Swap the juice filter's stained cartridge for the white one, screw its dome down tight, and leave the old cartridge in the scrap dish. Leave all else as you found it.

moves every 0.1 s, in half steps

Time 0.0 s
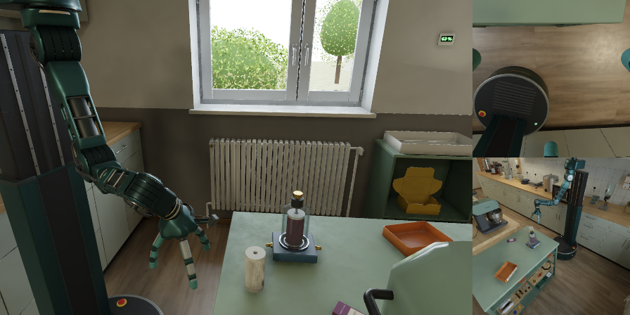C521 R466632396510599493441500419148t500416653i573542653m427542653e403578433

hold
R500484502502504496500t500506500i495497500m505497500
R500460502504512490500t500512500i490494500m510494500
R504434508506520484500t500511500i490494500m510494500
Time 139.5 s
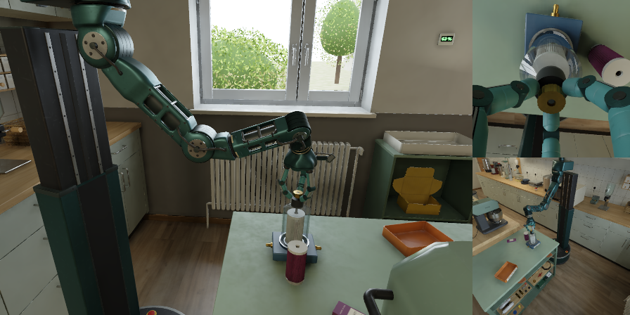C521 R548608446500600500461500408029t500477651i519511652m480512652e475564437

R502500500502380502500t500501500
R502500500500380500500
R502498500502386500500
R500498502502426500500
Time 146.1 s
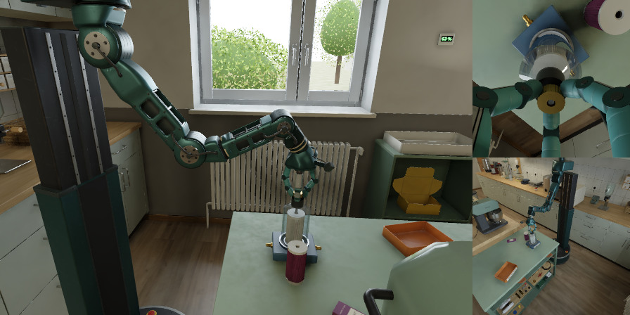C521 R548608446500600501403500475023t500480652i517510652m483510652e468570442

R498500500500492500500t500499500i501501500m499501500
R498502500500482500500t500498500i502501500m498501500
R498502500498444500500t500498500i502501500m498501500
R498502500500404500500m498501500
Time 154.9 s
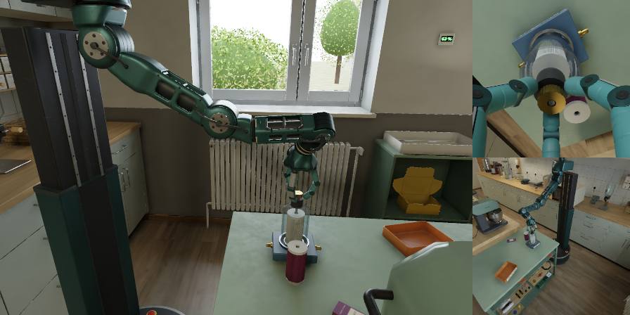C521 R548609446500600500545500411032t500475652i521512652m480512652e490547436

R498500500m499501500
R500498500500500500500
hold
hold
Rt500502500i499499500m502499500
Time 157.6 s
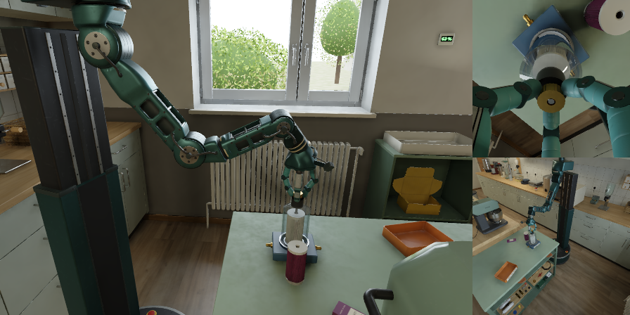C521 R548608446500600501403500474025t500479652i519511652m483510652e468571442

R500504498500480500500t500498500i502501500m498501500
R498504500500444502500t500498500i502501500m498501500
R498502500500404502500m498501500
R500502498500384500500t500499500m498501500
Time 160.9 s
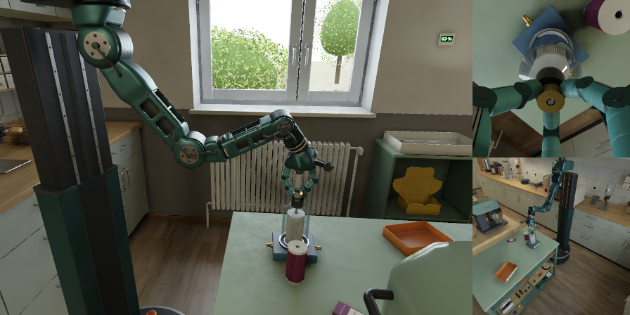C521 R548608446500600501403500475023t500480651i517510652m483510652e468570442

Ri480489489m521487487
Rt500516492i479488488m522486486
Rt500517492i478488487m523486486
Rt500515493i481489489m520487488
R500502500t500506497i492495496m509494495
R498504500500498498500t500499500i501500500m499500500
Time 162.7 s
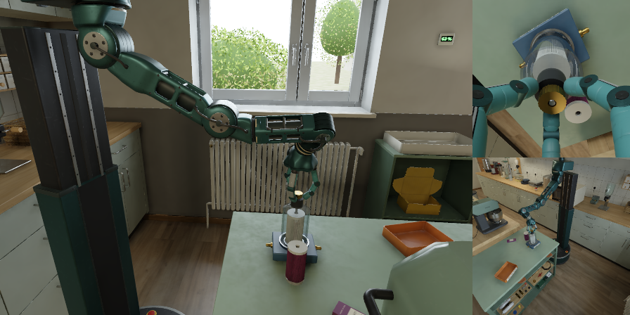C521 R548609446499600500542500409031t500476652i521512652m480512652e490547436

R498500500500492500500t500501500
R500500500
Rt500500501i500500501
Rt500503501i497498501m504498501
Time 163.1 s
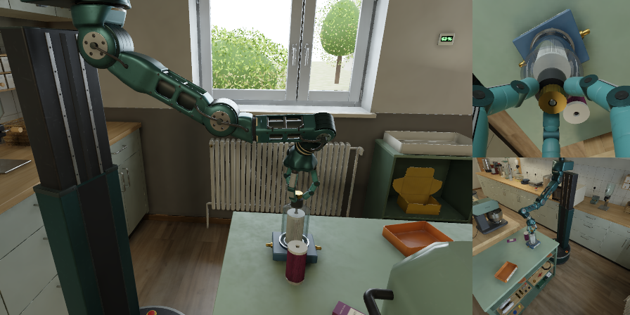C521 R548609446499600500546500411030t500477652i521512652m480512652e490546436

Rt500504500i501500500
Rt500501500i499500500m501500500
R500502500500502500500t500505497i492495496m507496496
R500502500500528500500i492495497
R500502500500560500500t500506498i492495497m507496497
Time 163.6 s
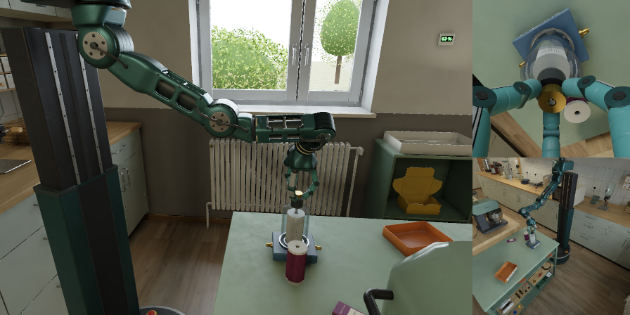C521 R548609446499600500539500408024t500480651i518511652m483510652e489547436

R500504500500578500500i493496497m507496497
R498504500500584500500t500506498i492495497m508495496
R498504500500586500500t500507497i491495496m510494495
R498504500500586500500t500508497i490494495
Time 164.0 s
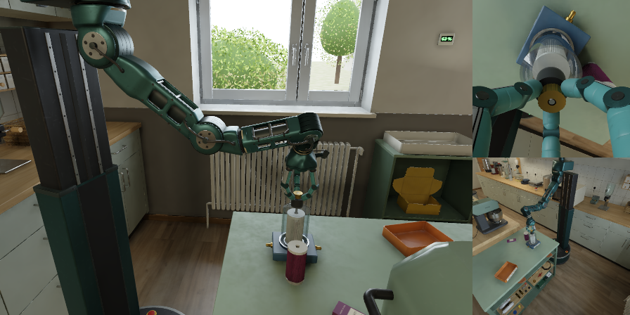C521 R548609446499600500483500401023t500481652i518510652m483510652e480559436

R498504500500586500500t500509497i488493495m511494495
R498504500500586500500t500509496i487493494m512493494
R498504500500586500500t500510496i486492493m514492493
R498504500500584500500
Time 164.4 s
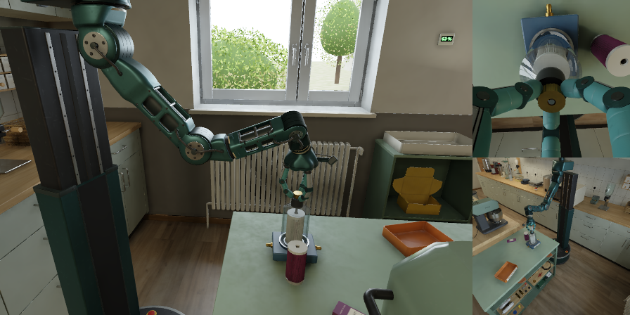C521 R548608446499600500436500423023t500481652i518510652m483510652e472567438

R498504500500586500500t500512495i484491492m515491492
R498504500500584500500t500513494i483490491m517490491
R498504500500558498500t500514494m518489490
R498504500498526498500t500514493i482489490m518489489
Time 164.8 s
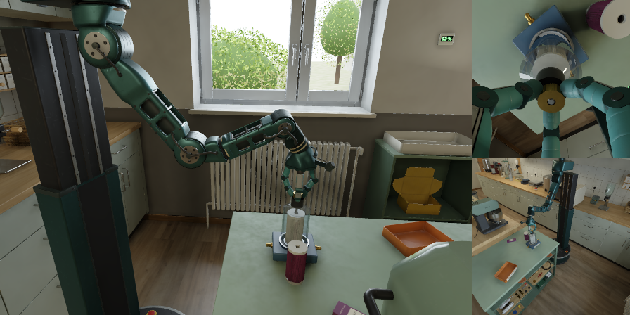C521 R548608446500600501404500472023t500481652i517510652m483510652e468571442

R498504500498508500500t500515492i481489489m519488488
Rt500516492i480488488m520488488
Rt500515493i482490490m518489489
R498504500500500500500t500506497i492496496m508495496
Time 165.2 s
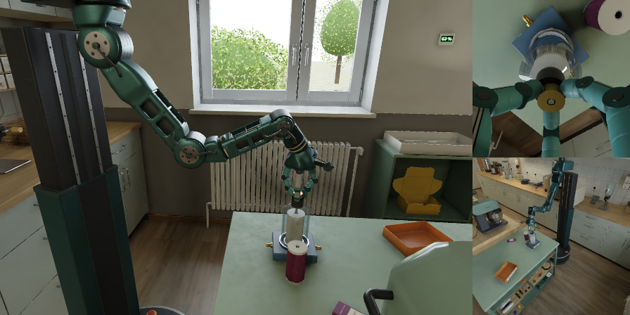C521 R548608446500600500403500475023t500481652i517510652m483510652e468571442

R498504500500498500500t500499500i501500500m499500500
R498504500500494500500t500499500
R498504500500486500500t500498500i502501500m498501500
R498504500500452500500t500498500i502501500m497501500
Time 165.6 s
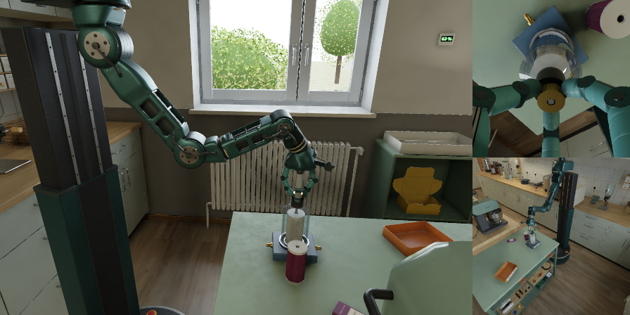C521 R548609446500600500405500470026t500479652i519511652m482510652e468571442

R498504498500412502500t500498500i502501500m497502500
R500504498500386502500t500498500i502501500
R500502500502378500500
R502502500502378500500
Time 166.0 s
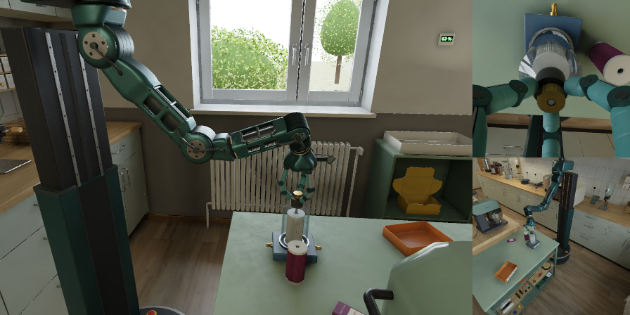C521 R548609446500600500458500409032t500475652i521512652m479512652e474565437

R502500500500380500500
R502500500500380500500t500501500i499500500
R500500500500382500500
R500498500502418502500
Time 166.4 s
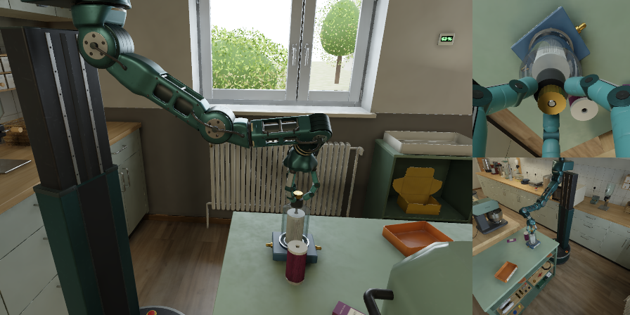C521 R548609446500600499531499405033t500475652i521512652m479512652e487550436

R500498500502464502500t500502500
R500500500t500501500
hold
hold
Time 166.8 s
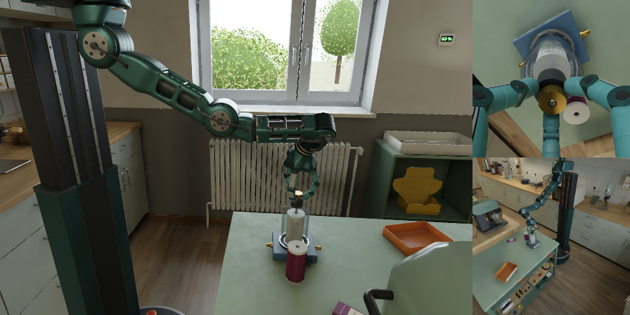C521 R548609446499600500545500411032t500476652i521512652m479512652e490546436

R502500494
R508500488
R511500484
R511500482t500502499
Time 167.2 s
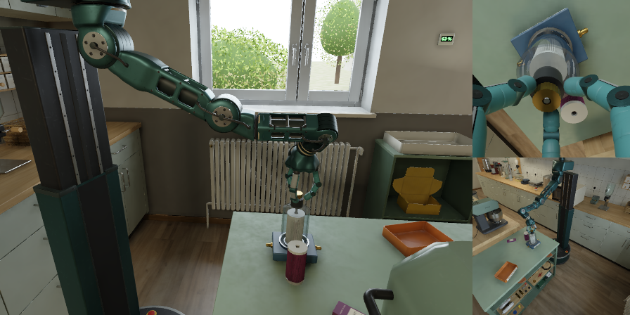C521 R549609444499600500545501411034t500472653i521512652m479512652e492543435

R513502480
R513504478t500506498
R515504476t500509497
R513504474t500513496e522444487
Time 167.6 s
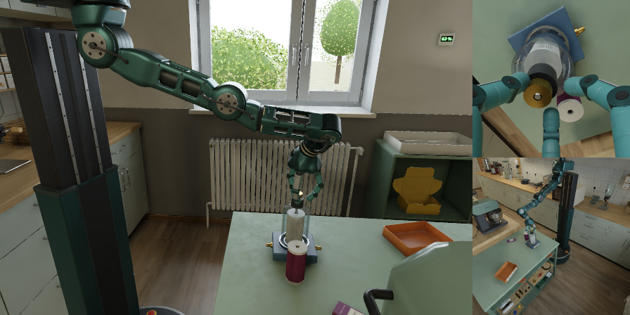C521 R550609442499600501546502411039t500465654i521512652m479512652e496534433

R511504476t500516495e514458490
R509504476t500520495e504480494
Rt500522494
Rt500524493
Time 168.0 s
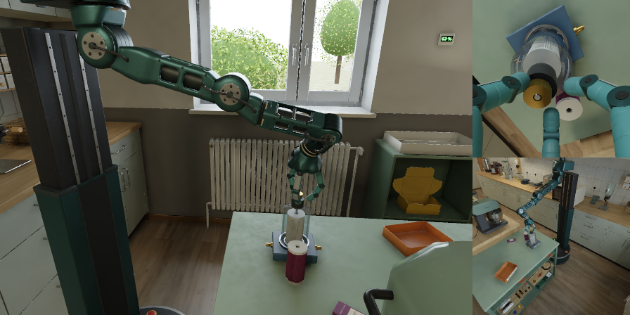C521 R550608441498600501546502411038t500467654i521512652m479512652e498529432

Rt500524492
Rt500525491
Rt500525491
R513506484t500524491
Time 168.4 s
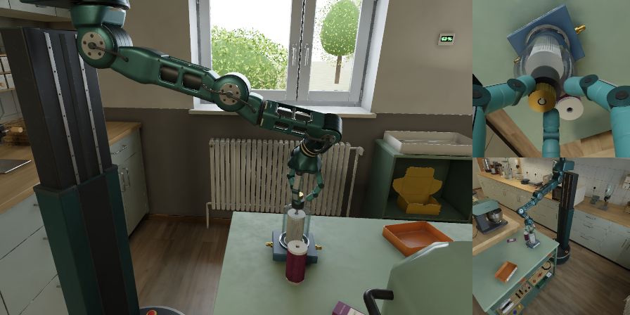C521 R549608441498600502546502411034t500472653i521512652m479512652e498529432

Rt500523490
Rt500522490
Rt500521490
R513508484496502496500
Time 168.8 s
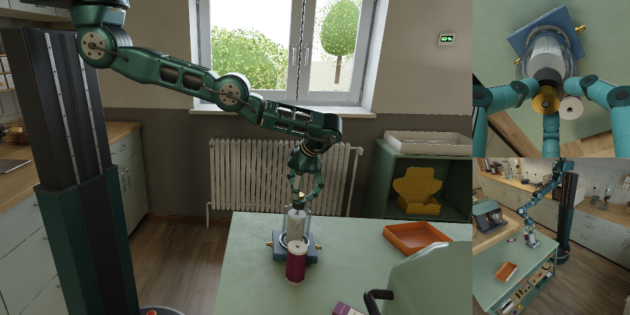C521 R549608441498600501546502411031t500477651i521512652m479512652e498529432

hold
Rt500519492e500506498
hold
Rt500517493
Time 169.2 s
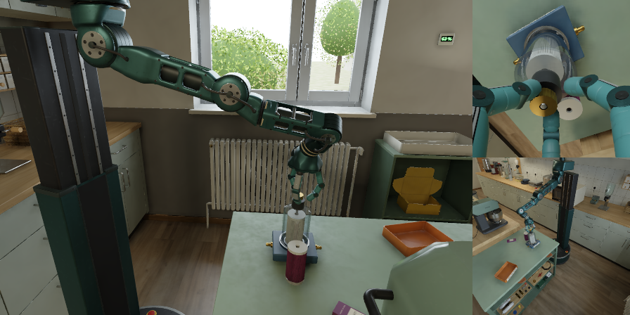C521 R550608442499600501546502411029t500479651i521512652m479512652e498529432

R511508482t500516493
Rt500515494
Rm501499500
hold
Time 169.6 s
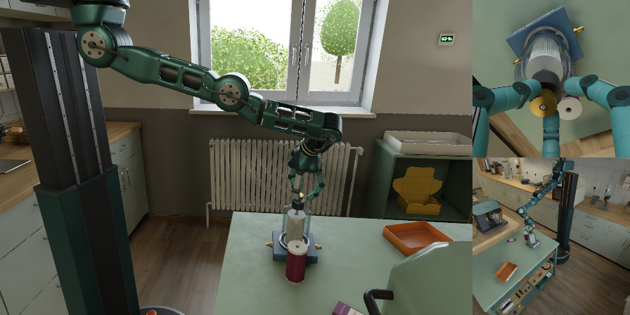C521 R550608442499600501546502411030t500479651i521512652m478512652e498529432

Rt500514495
Rt500504499i498499500m499500500
Rt500499500i497498500
Rt500499500
Rt500501499i497498500
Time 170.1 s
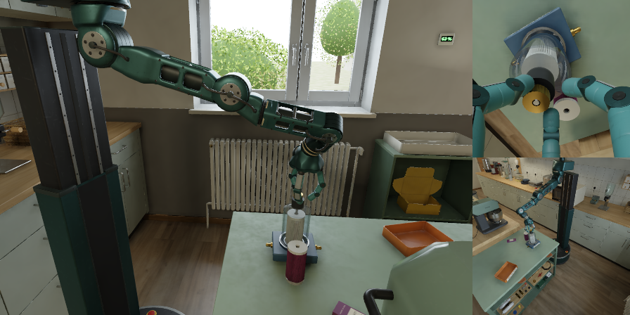C521 R551608441500600501545501411035t500469654i518511652m478513652e498529432

Rt500503499i497498500
Rt500505498i501500500m501500500
Rt500520493i486492492m516491492
Rt500533487i473485481m529483482
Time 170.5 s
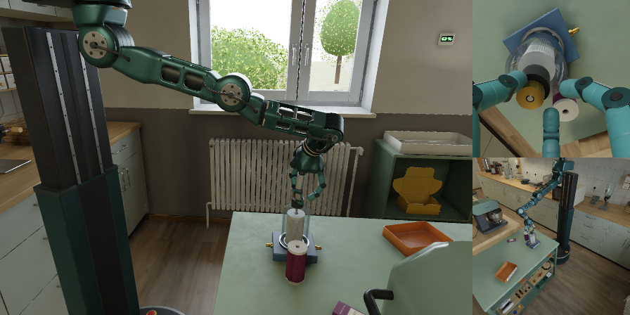C521 R552608441500600501545501411033t500464654i514508651m481511651e498529432

Rt500540481i468482474m534481475
Rt500534483i480488483m523487482
R499508484496502500500i484490486m520488484e498516498
R499508482496512500500i483490485e482556499
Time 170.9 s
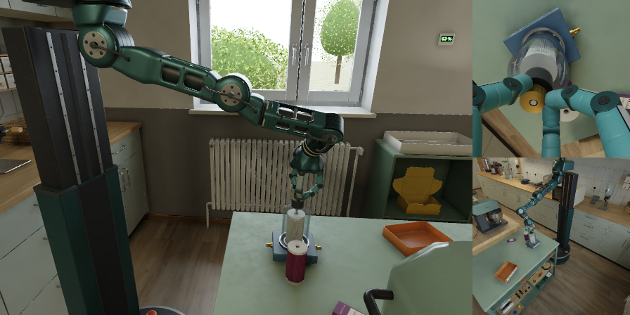C521 R552608441500600501545501411011t500469652i502501644m493504645e498529432

R497508482496522500500m519489485
R497508482496528500500
R499508484496528500500
R499506484496528500500
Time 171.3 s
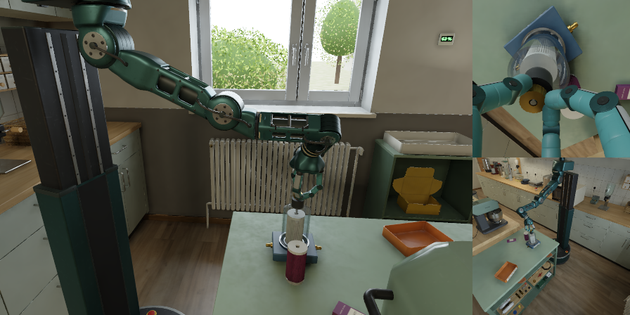C521 R551608441499600501530502404010t500469652i501501644m493504645e492541432

R499506484496540500500
R499506484496560500500m519489485
R500506486496574498500
R499504484496578498500
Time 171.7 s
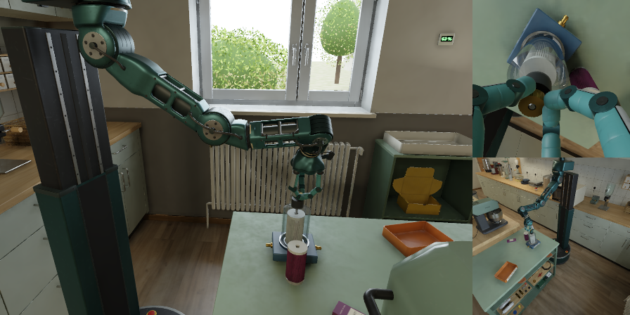C521 R551608441499600501499501400007t500473651i501500644m493504645e485552432

R494506486498576502500t500526486i483490484m521488484
R496500496500576500500t500514493i480489483m523487483
R496498504500556498500t500514493
R498500508500526498500t500490507i513508508m493504507
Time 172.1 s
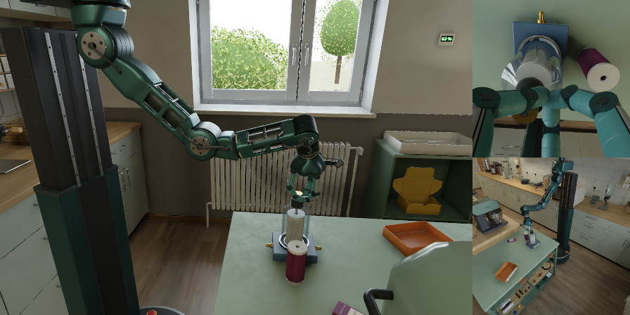C521 R551609439499600501445500416000t500490646i502501645m492504646e477562433

Rt500493507
Rt500499501i501501501m503498499
Rt500511495i485492490m515491490
R500500498500500500500t500511494i485491490m514492491
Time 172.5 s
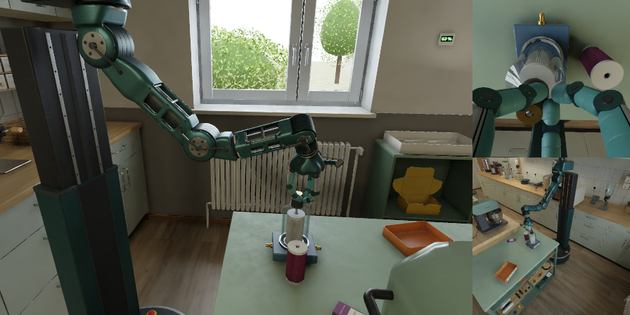C521 R551609439500600501443500418000t500489649i506503648m493504648e477562434

Rt500507497i490494494m510494494
hold
hold
Rm510494494
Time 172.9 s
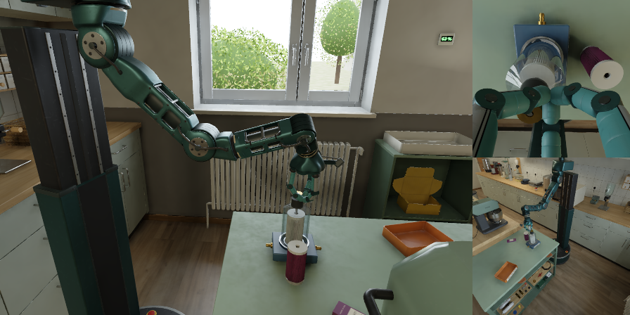C521 R551609440500600501443500418000t500491648i506503648m494504648e477562434

Rt500491504i510506504m491505504
R500486500500498500500t500485504i515509504m486508504
R500470500500496500500t500481504i519511504m482511504
R500468502500486500500t500486501i514508502m486508502
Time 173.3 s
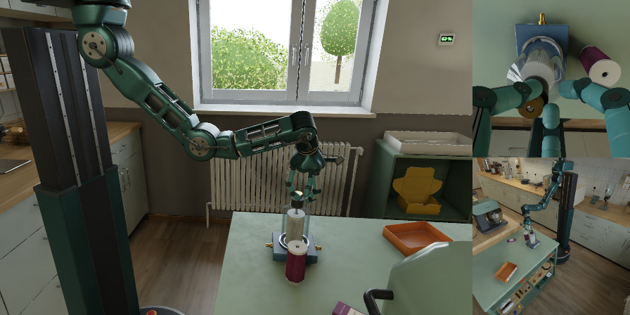C521 R551606439500600501444501417026t500477652i518511652m482510652e477562434

R498478504500476500500
R494488508500466500500t500497500
R492494512500462500500
R491498516500462500500
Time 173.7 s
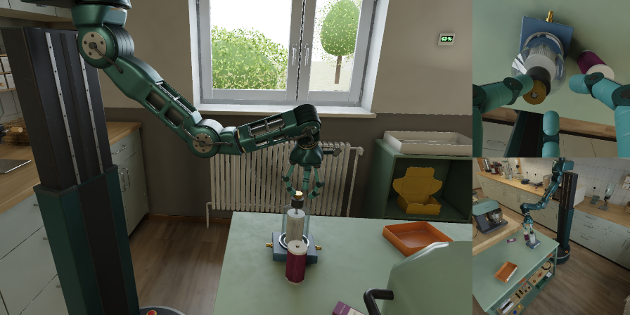C521 R550602441500600500463500407043t500470652i526515653m474515652e480559434

R491500518500462500500
R491500516500462500500
R490500514500464502500
R492500512500472502500
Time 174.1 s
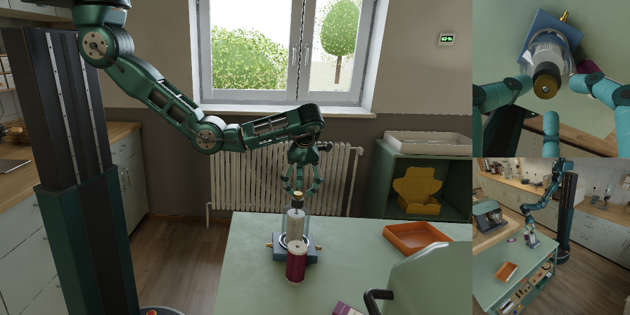C521 R548602444500600500489500401044t500469652i526515653m474515652e482557435

R496500508500480500500
R498500504500488500500
hold
hold
